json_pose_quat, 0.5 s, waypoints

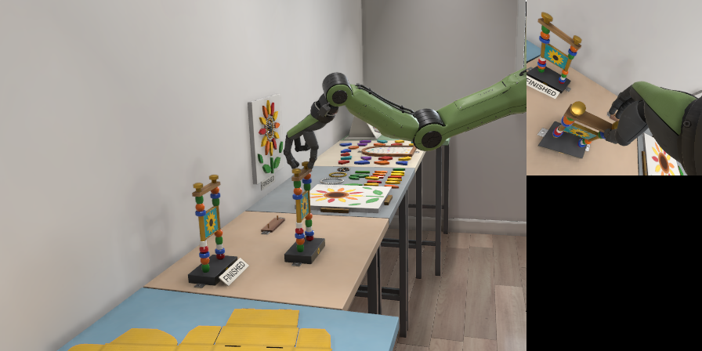R 549 -606 245, -8 -3 -100, 34 -94 0, 30, tips 16 25 124, 23 70 125, 6 70 125, -10 40 66. Base. Camera 1554 459 554, -62 -76 -22, -77 64 -6
{"arm": {"position": [0.549, -0.606, 0.245], "rotation": [0.010, 0.984, 0.175, -0.040], "gripper": 0.030, "thumb": [0.016, 0.025, 0.124], "index": [0.023, 0.070, 0.125], "middle": [0.006, 0.070, 0.125], "ring": [-0.010, 0.040, 0.066]}, "base": [0.000, 0.000, 0.000]}

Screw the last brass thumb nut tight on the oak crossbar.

{"arm": {"position": [0.536, -0.606, 0.246], "rotation": [0.049, 0.935, 0.320, -0.146], "gripper": 0.032, "thumb": [0.015, 0.023, 0.124], "middle": [0.006, 0.069, 0.125], "ring": [-0.010, 0.040, 0.065]}}
